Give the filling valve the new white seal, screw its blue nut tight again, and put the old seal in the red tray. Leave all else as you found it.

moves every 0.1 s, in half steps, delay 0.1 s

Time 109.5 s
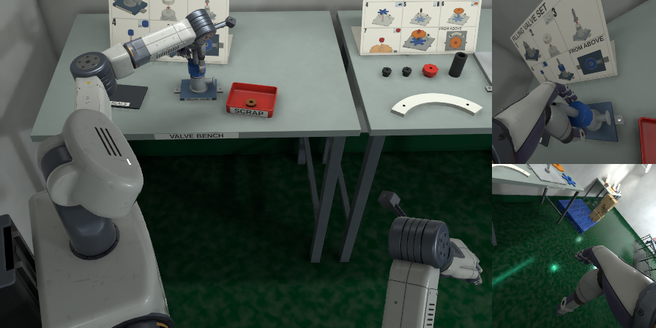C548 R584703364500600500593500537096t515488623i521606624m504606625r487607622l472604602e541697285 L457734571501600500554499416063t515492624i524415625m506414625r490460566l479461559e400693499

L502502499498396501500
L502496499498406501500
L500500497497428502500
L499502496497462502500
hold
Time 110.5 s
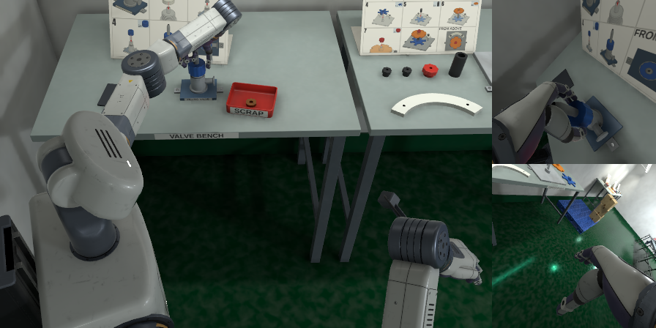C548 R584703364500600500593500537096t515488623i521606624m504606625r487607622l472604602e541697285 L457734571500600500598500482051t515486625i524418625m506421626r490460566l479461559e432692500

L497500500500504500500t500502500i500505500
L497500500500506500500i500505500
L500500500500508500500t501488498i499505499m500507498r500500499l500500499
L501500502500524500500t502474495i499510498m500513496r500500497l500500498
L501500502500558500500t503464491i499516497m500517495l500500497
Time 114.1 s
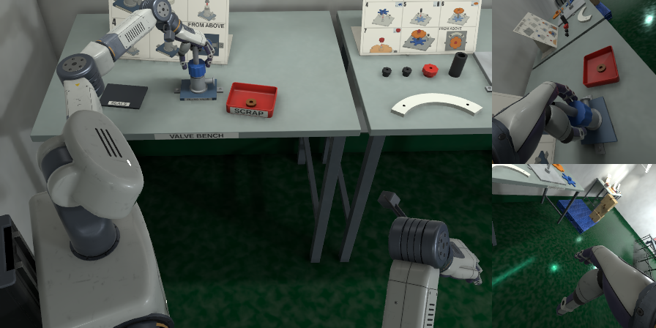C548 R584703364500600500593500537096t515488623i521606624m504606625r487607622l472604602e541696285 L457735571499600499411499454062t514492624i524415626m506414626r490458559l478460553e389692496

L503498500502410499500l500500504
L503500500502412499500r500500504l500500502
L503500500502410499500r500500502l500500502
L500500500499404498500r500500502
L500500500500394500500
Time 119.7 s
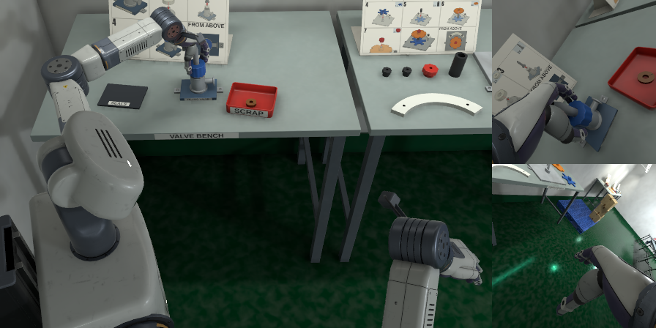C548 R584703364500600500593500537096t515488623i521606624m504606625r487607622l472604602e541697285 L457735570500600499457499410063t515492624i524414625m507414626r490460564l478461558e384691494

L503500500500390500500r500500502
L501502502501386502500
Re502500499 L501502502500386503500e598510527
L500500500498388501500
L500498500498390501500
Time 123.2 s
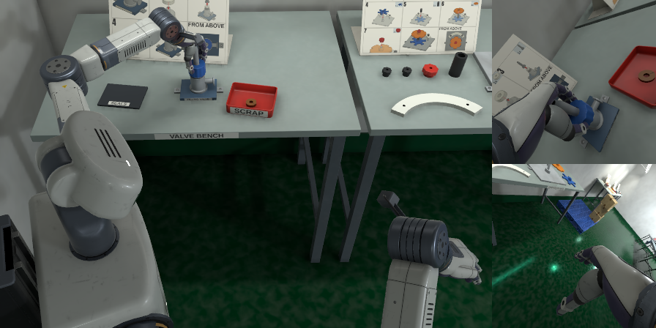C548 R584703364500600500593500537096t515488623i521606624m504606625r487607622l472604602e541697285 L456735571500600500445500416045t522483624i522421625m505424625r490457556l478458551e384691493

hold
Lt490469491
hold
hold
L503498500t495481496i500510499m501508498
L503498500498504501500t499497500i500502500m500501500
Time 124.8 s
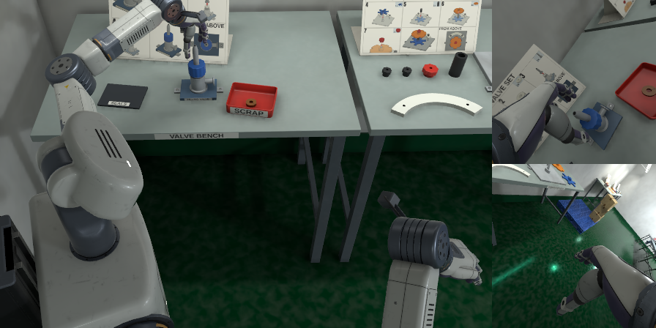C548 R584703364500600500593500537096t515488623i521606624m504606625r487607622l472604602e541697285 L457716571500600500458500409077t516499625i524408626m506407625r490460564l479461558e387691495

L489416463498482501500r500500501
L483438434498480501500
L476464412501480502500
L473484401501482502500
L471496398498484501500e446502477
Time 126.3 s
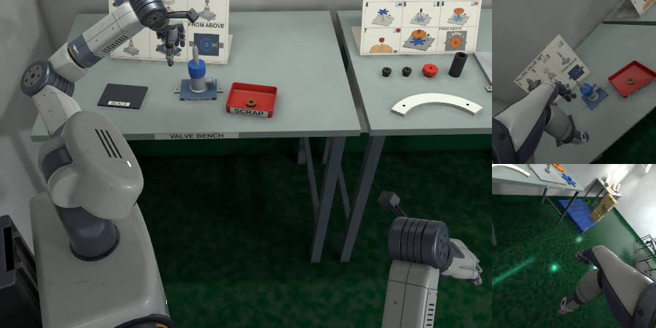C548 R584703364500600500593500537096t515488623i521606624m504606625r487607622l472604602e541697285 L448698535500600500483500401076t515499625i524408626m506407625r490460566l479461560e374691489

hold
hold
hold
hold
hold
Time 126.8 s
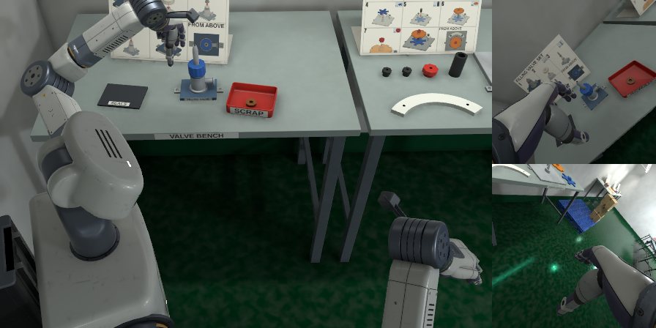C548 R584703364500600500593500537096t515488623i521606624m504606625r487607622l472604602e541697285 L448698535500600500483500401076t515499625i524408626m506407625r490460566l479461560e374691489

done
